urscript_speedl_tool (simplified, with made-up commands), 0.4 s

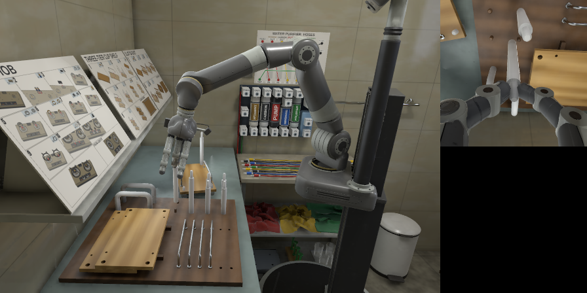R -151 420 1013, -20 98 0, 0 0 -100, 6, tips 0 -15 175, 30 107 171, 0 14 178, -30 112 167. Camera 647, 1 33 94, 100 -3 0

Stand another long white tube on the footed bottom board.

speedl(in_tool([0.008, -0.204, -0.074, -0.04, 0.01, 0.00]), a=5)
rq_move(255)
set_thumb([0.000, 0.000, 0.000])
set_index([0.000, -0.006, 0.005])
set_middle([0.000, 0.000, 0.000])
set_ring([0.000, -0.023, 0.013])
